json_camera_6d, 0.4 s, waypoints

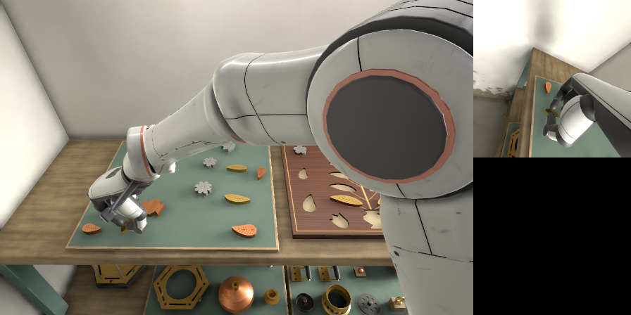R -261 163 704, 4 77 64, -89 -26 37, 3, tips 24 48 155, 26 81 157, 9 62 93, -14 58 82, -30 58 75. Base. Camera 605, -4 -76 -65
{"arm": {"position": [-0.261, 0.163, 0.704], "rotation": [-0.447, 0.587, -0.675, -0.893, -0.259, 0.367], "gripper": 0.003, "thumb": [0.024, 0.048, 0.155], "index": [0.026, 0.081, 0.157], "middle": [0.009, 0.062, 0.093], "ring": [-0.014, 0.058, 0.082], "little": [-0.030, 0.058, 0.075]}, "base": [0.000, 0.000, 0.000]}

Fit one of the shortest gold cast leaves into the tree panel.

{"arm": {"position": [-0.251, 0.157, 0.706], "rotation": [-0.470, 0.581, -0.664, -0.882, -0.279, 0.380], "gripper": 0.000, "thumb": [0.025, 0.058, 0.150], "index": [0.027, 0.072, 0.153], "middle": [0.009, 0.064, 0.090], "ring": [-0.014, 0.060, 0.079], "little": [-0.030, 0.059, 0.073]}, "base": [0.000, 0.000, 0.000]}
